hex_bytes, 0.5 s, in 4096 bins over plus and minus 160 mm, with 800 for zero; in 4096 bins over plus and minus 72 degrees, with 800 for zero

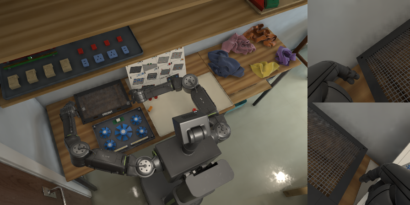R -89 1299 714, -5 100 -5, -39 2 92, 34, tips 16 14 105, 18 90 104, 5 30 60, -8 28 57, -17 28 51. L -451 1300 626, 8 99 6, 47 1 -88, 81, tips 13 11 103, 20 -89 104, 5 -90 105, -9 -33 55, -18 -33 50. Base. Camera 1362, 4 88 47, 100 -4 0

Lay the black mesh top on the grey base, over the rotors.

80E8138E38008008009678008008008008008008008008008008008008008008007D98008CD7FF8047F1000800800800800800800800800800800800800800800800800800800
